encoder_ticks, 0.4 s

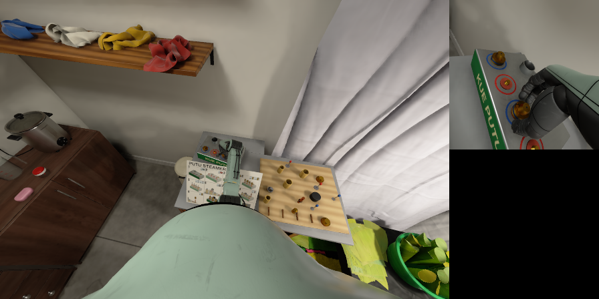R joints 10 23 66 18 -56 -30, 722 -28 882, 1 -1 -100, 97 24 1, 45, tips 19 24 149, 31 88 150, 8 89 150, -13 48 80. Torso joints 793. Base. Camera 103 30 1767, 60 -6 -80, -7 -100 2
2166,2310,2802,2254,1414,1711,45,19,24,149,31,88,150,8,89,150,-13,48,80,793,0,0,2048

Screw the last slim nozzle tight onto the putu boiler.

2214,2405,2643,2439,1312,1317,45,19,24,149,31,88,150,8,88,150,-13,48,80,793,0,0,2048
